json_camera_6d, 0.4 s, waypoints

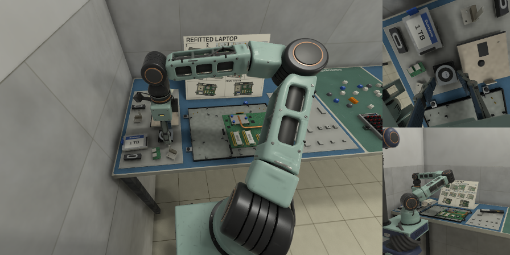R -94 19 632, 0 62 78, -5 -78 62, 65. Base. Head -6 52. Camera 1398, 0 -62 -79
{"arm": {"position": [-0.094, 0.019, 0.632], "rotation": [-0.999, 0.037, -0.027, -0.046, -0.783, 0.621], "gripper": 0.065}, "base": [0.000, 0.000, 0.000], "head": [-0.104, 0.908]}

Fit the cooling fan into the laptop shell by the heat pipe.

{"arm": {"position": [-0.094, 0.019, 0.632], "rotation": [-0.999, 0.037, -0.027, -0.045, -0.783, 0.620], "gripper": 0.048}, "base": [0.000, 0.000, 0.000], "head": [-0.103, 0.907]}
